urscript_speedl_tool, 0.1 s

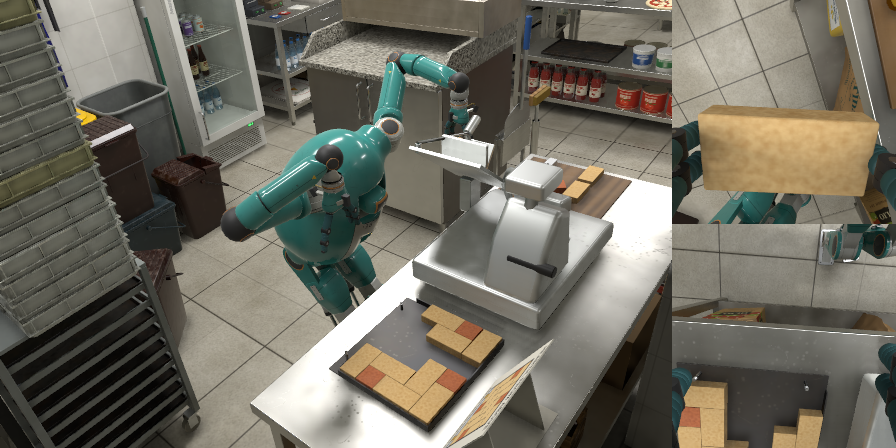R -98 929 1332, 0 100 0, 56 0 83, 126, tips 0 -75 146, 12 74 147, -12 74 147. L 342 1022 1975, 0 100 0, 42 0 -91, 105, tips 0 64 145, 12 -59 147, -12 -59 147. Base. Camera 1190, -6 56 83, 99 12 0

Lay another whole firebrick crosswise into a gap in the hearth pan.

speedl(in_tool([0.000, 0.000, 0.000, 0.00, 0.00, 0.00]), a=5) # right
rq_move(0) # right
set_thumb([0.000, 0.000, 0.000]) # right
set_index([0.000, 0.000, 0.000]) # right
set_middle([0.000, 0.000, 0.000]) # right
speedl(in_tool([0.000, 0.000, 0.000, 0.00, 0.00, 0.00]), a=5) # left
rq_move(72) # left
set_thumb([0.000, 0.000, 0.000]) # left
set_index([0.000, 0.000, 0.000]) # left
set_middle([0.000, 0.000, 0.000]) # left
set_base([-0.018, -0.117, 0.18])
